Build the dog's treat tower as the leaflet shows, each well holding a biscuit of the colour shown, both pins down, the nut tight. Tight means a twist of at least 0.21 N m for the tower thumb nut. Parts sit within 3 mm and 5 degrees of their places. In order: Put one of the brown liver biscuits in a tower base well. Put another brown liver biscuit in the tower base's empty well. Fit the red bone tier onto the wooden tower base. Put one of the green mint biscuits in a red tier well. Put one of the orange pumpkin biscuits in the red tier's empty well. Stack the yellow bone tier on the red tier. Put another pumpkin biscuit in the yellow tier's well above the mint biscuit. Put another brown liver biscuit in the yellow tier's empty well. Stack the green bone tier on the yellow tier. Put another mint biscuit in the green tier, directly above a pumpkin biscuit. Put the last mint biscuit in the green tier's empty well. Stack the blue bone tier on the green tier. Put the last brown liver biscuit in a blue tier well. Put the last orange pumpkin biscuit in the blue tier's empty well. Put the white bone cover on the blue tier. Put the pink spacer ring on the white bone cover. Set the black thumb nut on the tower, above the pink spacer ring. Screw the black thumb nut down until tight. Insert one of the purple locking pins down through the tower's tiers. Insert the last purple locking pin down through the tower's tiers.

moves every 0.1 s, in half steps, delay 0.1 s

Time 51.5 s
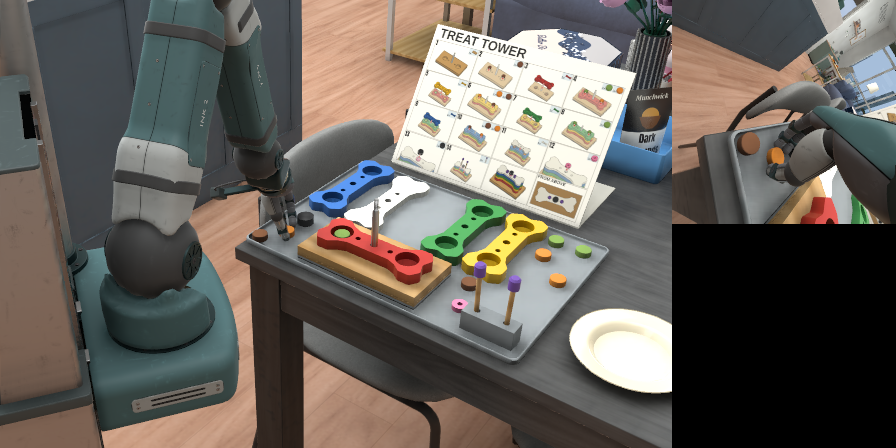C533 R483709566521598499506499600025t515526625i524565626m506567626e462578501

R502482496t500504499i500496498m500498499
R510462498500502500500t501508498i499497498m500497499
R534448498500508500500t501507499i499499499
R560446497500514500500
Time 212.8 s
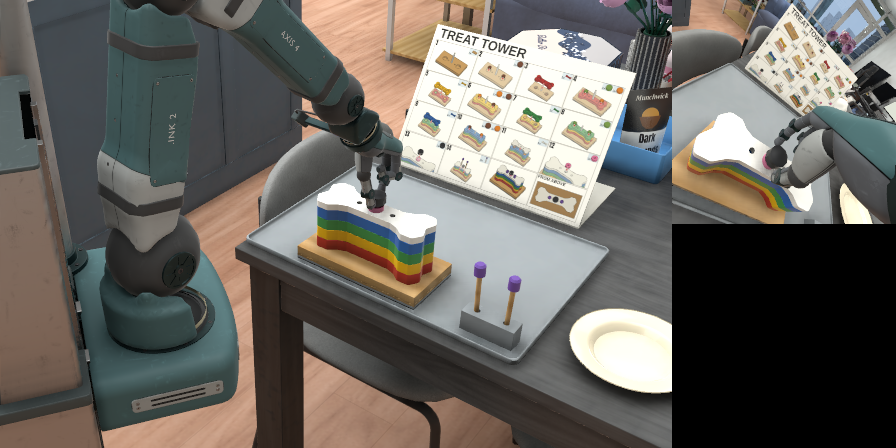C533 R522677542500600500570500571020t505523624i525569626m507545570e457568471

Rt503512499i498488498
Rt511516499i492484496
Rt512515498i491484495
Rt514509499i492487495
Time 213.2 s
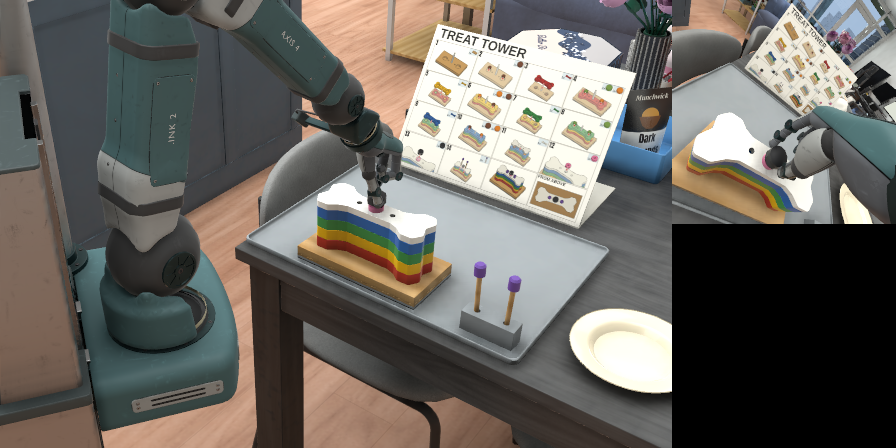C533 R522677542500600500570500571005t500533624i531560626m507545570e457568471

hold
Rt514510498i492487495
Rt516511497i492487494
Ri492487494
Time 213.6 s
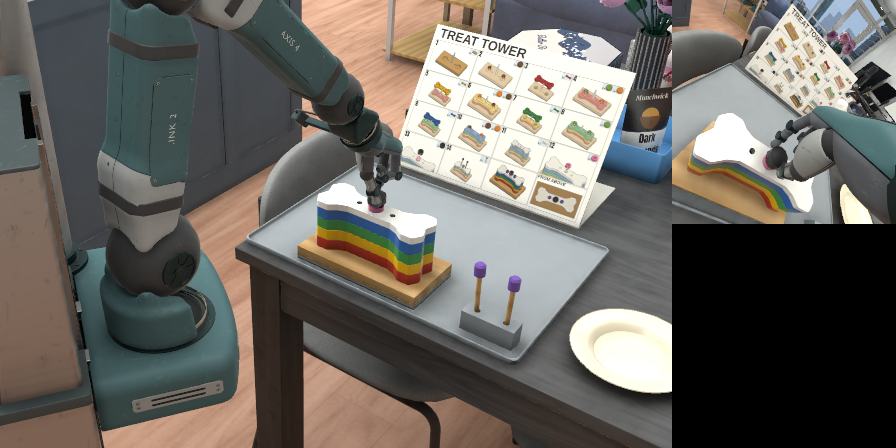C533 R522677543500600500570500571007t500532624i527562626m507545570e457568471

Rt518512496i492486494
Rt519513496i493486495
Ri495485495
Rt519515497
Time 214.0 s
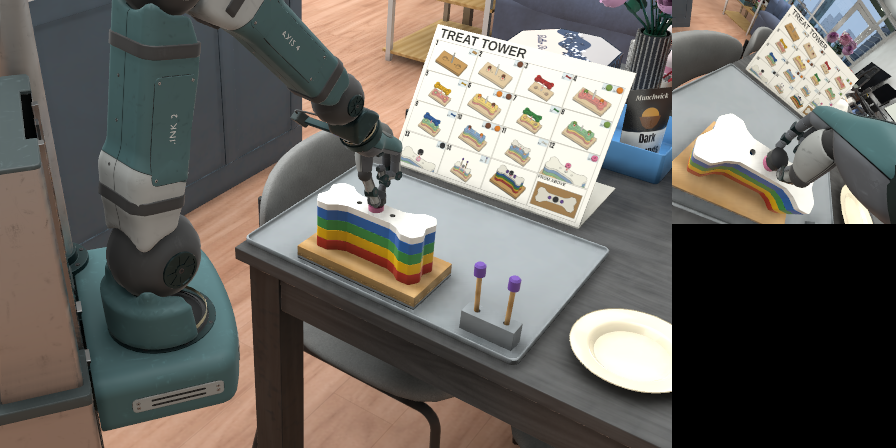C533 R522677543500600500570500572010t500530622i520564626m507545570e457568471

Rt515509499i499490497
Rt515498501i498500499
Rt514492502i497506500
hold
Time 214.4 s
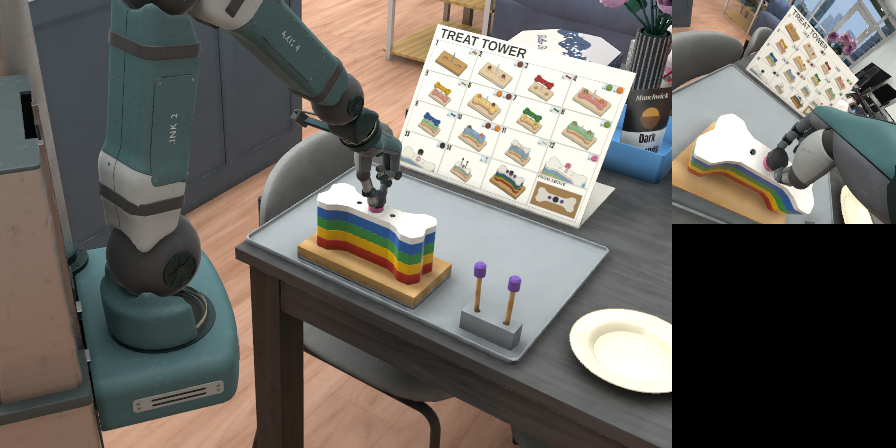C533 R521677543500600500570500572016t507525623i516568626m507545570e457568471

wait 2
Rt501499500
Rt500501500
Rt500501500i500501500m500500502
Rm499500502
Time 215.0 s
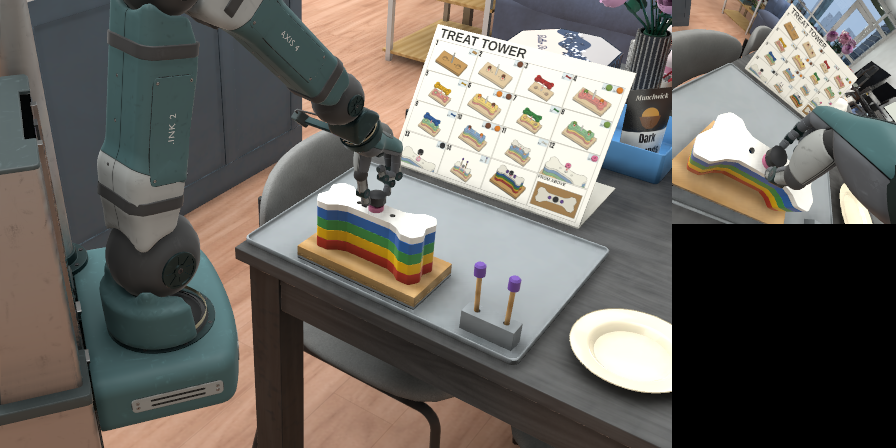C533 R522677542500600500570500571022t515521624i514571626m507545570e457568471

Rm499500502
R502490498
R502470498t500499500m500499501
R515464483500506500500i500501499m500499501
R540480456500516500500
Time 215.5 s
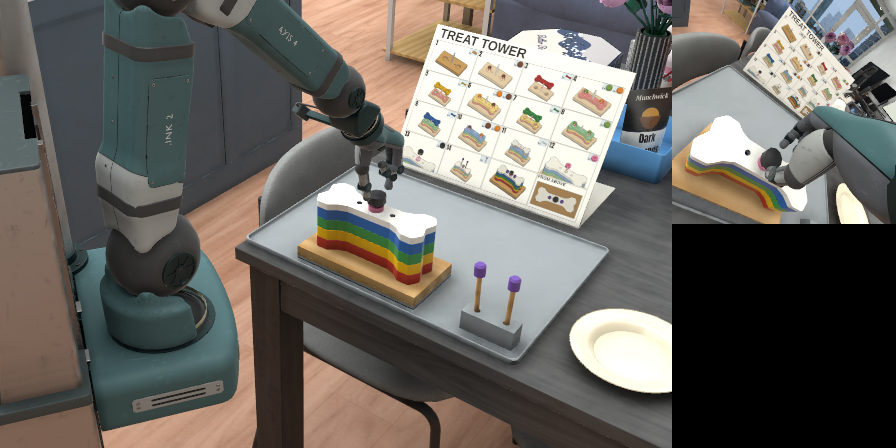C533 R522674542500600500570500571022t515522624i515572626m506545572e455568469

R561496435500524500500m500499501
R570506425500526500500
R572508421500526500500m500500501
R574510418498528500500
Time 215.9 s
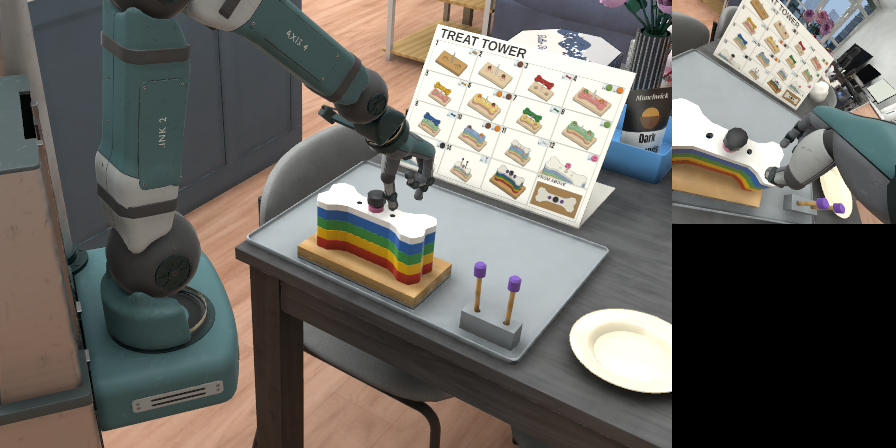C533 R534672529500600501582500558022t515521624i515573625m506543574e455567467

R576510416498526500500
R576510416498526498500
R572510417500524498500
R566510423500522498500
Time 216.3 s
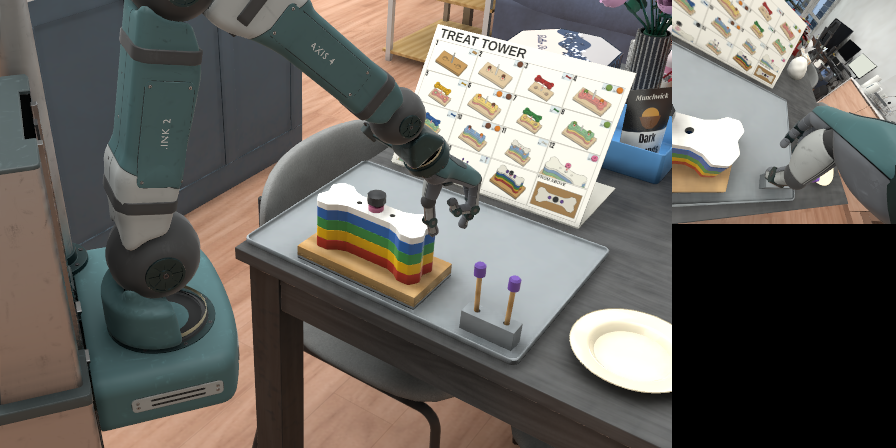C533 R550674513500600500591500541023t515521624i515573625m506544574e460568468

R553514439498518500500
R534520458498510500500
R517518477
R507508488500502498500
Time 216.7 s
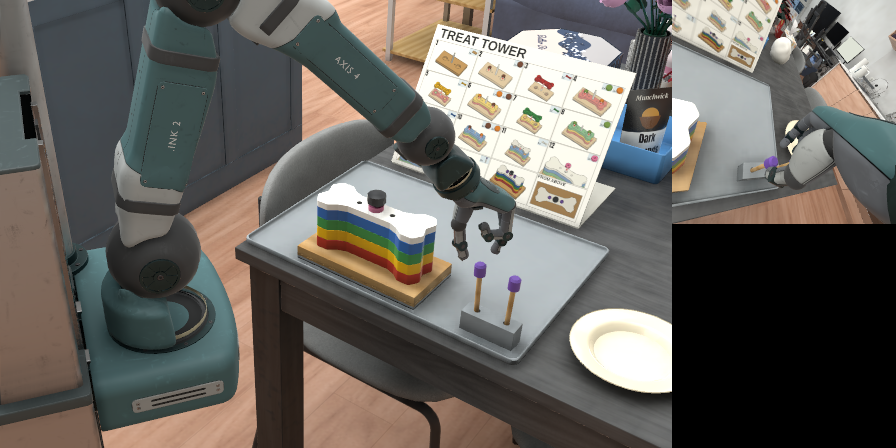C533 R559677503499600500595501531023t515521624i515573625m506544574e467569468

hold
hold
hold
hold
R500512500
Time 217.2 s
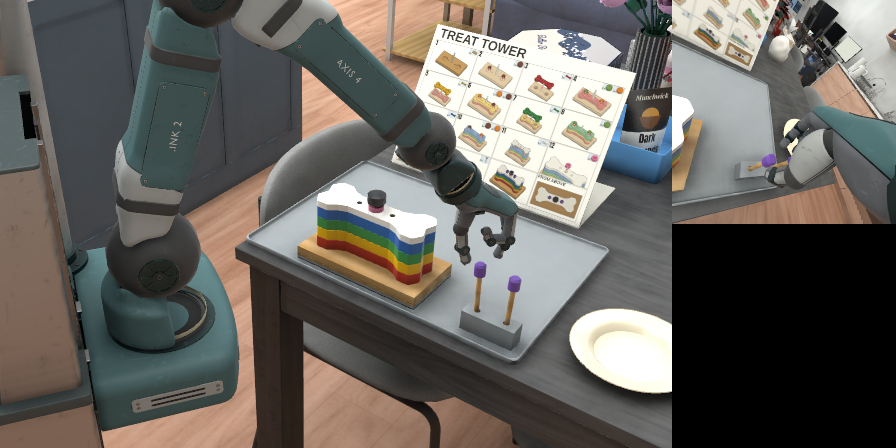C533 R559678502500600500595500531023t515521624i515573625m506544574e468570468

R502526500t500505500i500496500
R502530498
R500522498i500496500
R498512500t500504500i500496500
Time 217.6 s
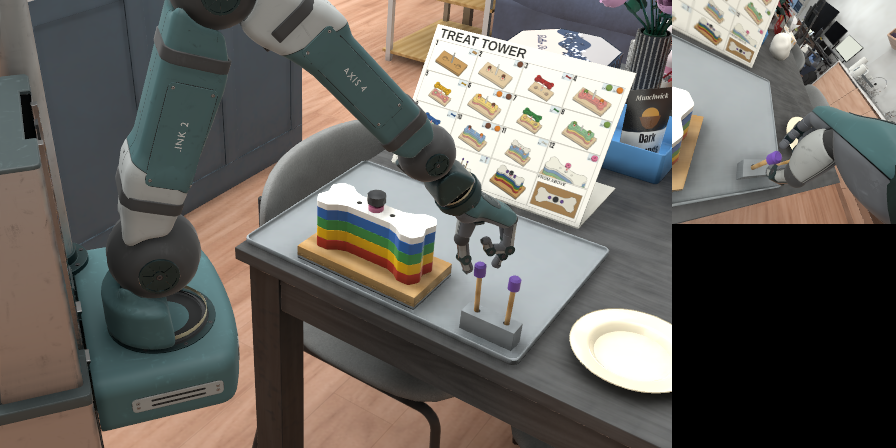C533 R560682502500600500595500531017t515525624i515570625m506544574e471570469

Rt500504500i500496500
Rt500504500i500496500
Rt500504500i500496500
Rt500504500i500496500
